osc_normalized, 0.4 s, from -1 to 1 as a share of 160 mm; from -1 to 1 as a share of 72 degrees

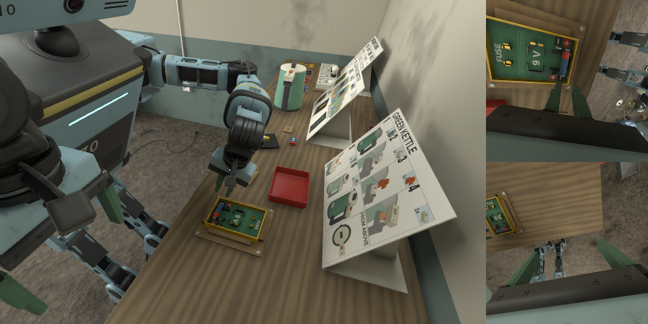R 381 -282 285, 1 1 -100, 0 -100 -1, 110. L 429 63 81, -28 0 -96, -96 4 28, 21. Base. Camera 611 -370 560, -22 75 -63, 95 31 4

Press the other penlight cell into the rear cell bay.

[0.000, 0.000, 0.000, 0.000, 0.000, 0.000, -1.00, -0.115, 0.692, -0.016, -0.013, -0.141, -0.078, 0.61, 0.000, 0.000, 0.000]
